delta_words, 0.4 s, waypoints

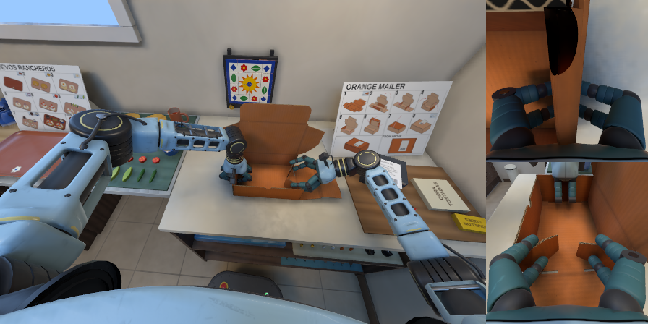R 194 524 345, -85 50 13, 13 -4 99, 81, tips 19 -48 130, 19 49 130, -19 43 131, -19 -39 130. L -27 584 368, 0 100 0, -100 0 8, 7, tips 19 12 109, 19 -11 108, -19 -12 109, -19 12 109. Base. Head 8 52. Camera 580, 0 79 62, 100 0 0

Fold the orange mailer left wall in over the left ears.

R right 1 down 2 away 1 tipaway 0 open 1t499502500i500498500m500503500r500493500 L left 1 down 15 near 1 tipaway 0 close 1t500500501i500501500m500501500r500500500 B500500500 E499500
